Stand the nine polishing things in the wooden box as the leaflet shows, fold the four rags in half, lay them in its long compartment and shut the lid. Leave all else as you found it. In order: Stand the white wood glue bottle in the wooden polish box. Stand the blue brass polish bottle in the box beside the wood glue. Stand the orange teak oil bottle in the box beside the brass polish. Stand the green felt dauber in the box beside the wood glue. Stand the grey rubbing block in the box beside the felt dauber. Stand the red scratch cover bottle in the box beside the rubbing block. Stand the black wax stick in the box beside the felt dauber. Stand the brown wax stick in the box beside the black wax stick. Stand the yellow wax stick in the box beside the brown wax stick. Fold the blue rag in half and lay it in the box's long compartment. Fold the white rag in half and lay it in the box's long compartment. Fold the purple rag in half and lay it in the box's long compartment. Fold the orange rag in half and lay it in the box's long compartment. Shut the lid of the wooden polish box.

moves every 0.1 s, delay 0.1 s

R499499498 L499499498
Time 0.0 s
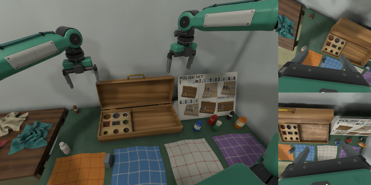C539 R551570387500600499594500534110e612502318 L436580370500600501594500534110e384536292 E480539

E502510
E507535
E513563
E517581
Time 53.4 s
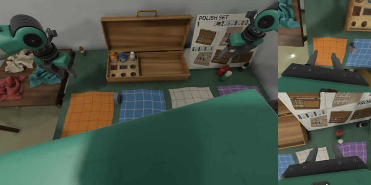C562 R612606360499598518600500505050e658537270 L424605329499600501600501491048e350546271 E485562

R542507491
R536518492
R528528493
R515529496
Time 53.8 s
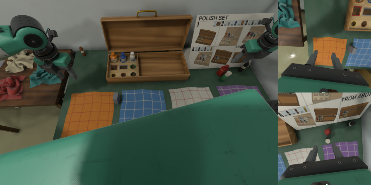C562 R628615357499598518600500505050e658533263 L423605329499600501600501491048e350546271 E485562

R506526498
R501520499
R499513499
hold
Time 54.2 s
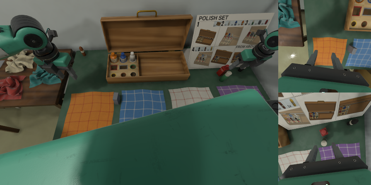C562 R630624357499598518600500505050e658534265 L423605329499600501600501491048e350546271 E485562

R499500499
hold
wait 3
R498498499
R497498499
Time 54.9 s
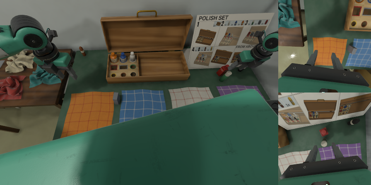C562 R630625357499598518600500505050e658534265 L423605329499600501600501491048e350546271 E485562

hold
hold
R499500498
R499503498
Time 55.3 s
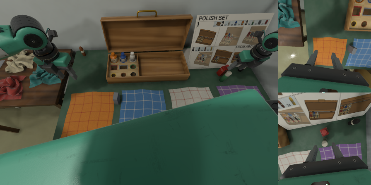C562 R629625357499598518600500505050e658534265 L423605329499600501600501491048e350546271 E485562

R499506499
R499509499500500500496
R499513498
R499515498
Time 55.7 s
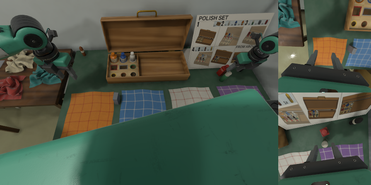C562 R629630356499598518600500505046e658535267 L424605329499600501600501491048e350546271 E485562

R499516498
R499515499500500500497
R499513499
R499510498
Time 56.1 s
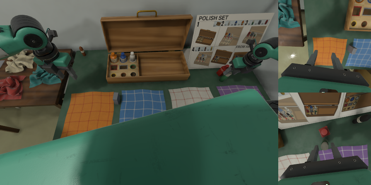C562 R629636356499598517600500505043e658537269 L424605329499600501600501491048e350546271 E485562

R499507498
R499504499
R499502499
hold
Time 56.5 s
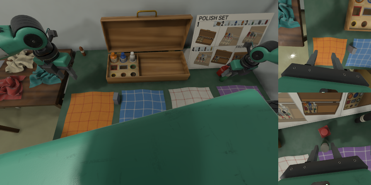C562 R629639356499598517600500505043e658538271 L423605329499600501600501491048e350546271 E485562

hold
R500498499500500500460
R500498499500500500460
R499498499500500500460
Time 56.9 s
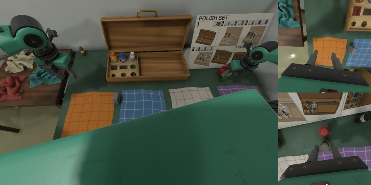C562 R629639356499598517600500505027e658538271 L423605329499600501600501491048e350546271 E485562

R499499499500500500490
R499499499500500500490
R500499499500500500490
hold
hold
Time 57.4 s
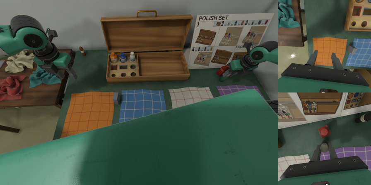C562 R629639356499599517600501505026e658538271 L424605329499600501600501491048e350546271 E485562

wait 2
R499493499
R499487499
R499479499
R499472499e501497490
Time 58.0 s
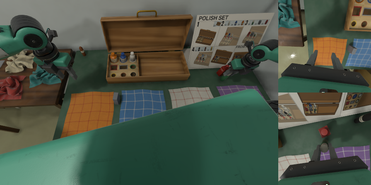C562 R629637356499599517600500505026e658537270 L423605329499600501600501491048e350546271 E485562

R498465498e501496487
R496459499e500494489
R487459501e500498495
R477463502e500503502
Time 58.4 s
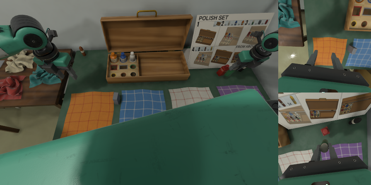C562 R628620356499599517600500505026e658534264 L423605329499600501600501491048e350546271 E485562

R466474504e500508511
R459486505e500513519
R455494506
R453498506
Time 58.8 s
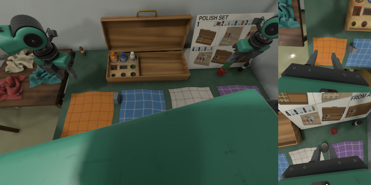C562 R612610359499599517600500505026e658539271 L424605329499600501600501491048e350546271 E485562

R453499505
R453499505
R454499506
R454499506
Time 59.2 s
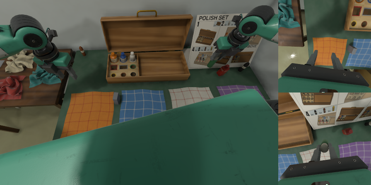C562 R592610361499599517600500505026e655548286 L424605329499600501600501491048e350546271 E485562

R453499505
R453499505
R454499505e478523541
R454500505e473521542
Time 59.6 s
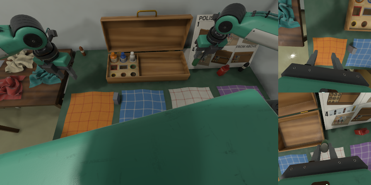C562 R574610364499599517600500505026e650557299 L424605329499600501600501491048e350546271 E485562

R453499506e470520542
R454499506
R455499505
R455499505
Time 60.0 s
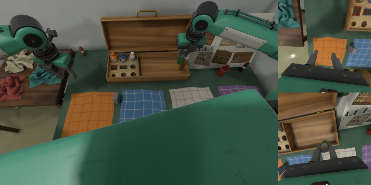C562 R551611367499599517600500505026e634568321 L424605329499600501600501491048e351546271 E485562

R454499505
R454499505
R454499505
R455500505501500500500e456506528
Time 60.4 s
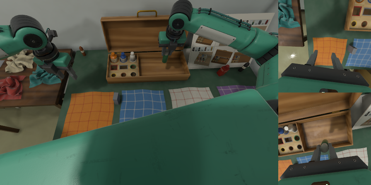C562 R531611370499599517600500505026e616574335 L424605329499600501600501491048e351546271 E485562

R455499506
R454499506
R455499505500500500500
R455500505
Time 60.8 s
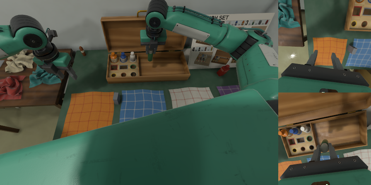C562 R510611373500598518600499505026e597576345 L424605329499600501600501491048e351546271 E485562

R458504505
R463510504
R475517502
R488522501e489507500
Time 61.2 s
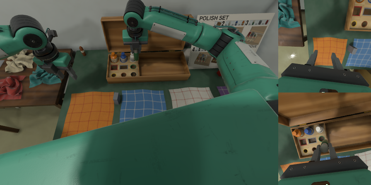C562 R493614375500598517600499505026e582579349 L424605329499600501600501491048e351546271 E485562

R497519500
R501513499
R501506499
hold
